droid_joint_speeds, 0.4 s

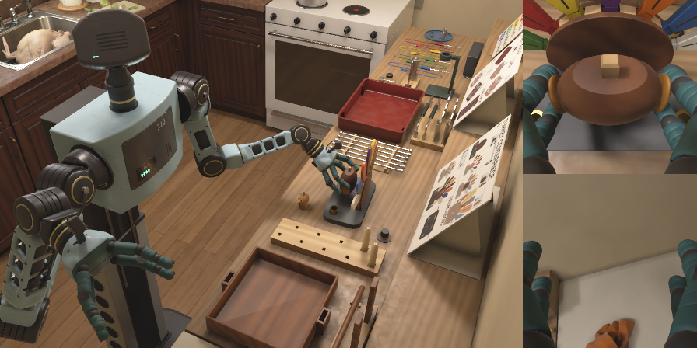R joints 11 52 46 137 -128 89 -64, 436 -450 550, 95 -19 -24, -23 -97 -13, 112, tips 19 -66 131, 19 66 131, -19 66 131, -19 -66 131. L joints -1 7 45 97 42 -61 43, 479 513 96, 79 5 -61, 6 -100 0, 87, tips 19 51 131, 19 -52 132, -19 -52 131, -19 52 132. Torso joints 832. Base. Camera 832 -795 1168, -36 70 -62, 89 45 -1

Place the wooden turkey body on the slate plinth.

[0.00, 0.00, 0.00, 0.00, 0.00, 0.00, 0.00, 0.00, 0.000, 0.000, 0.000, 0.000, 0.000, 0.000, 0.000, 0.000, 0.000, 0.000, 0.000, 0.000, 0.00, 0.01, -0.01, -0.07, 0.04, 0.04, -0.06, 0.35, 0.000, 0.000, 0.000, 0.000, 0.000, 0.000, 0.000, 0.000, 0.000, 0.000, 0.000, 0.000, 0.000, 0.000, 0.000, 0.000]
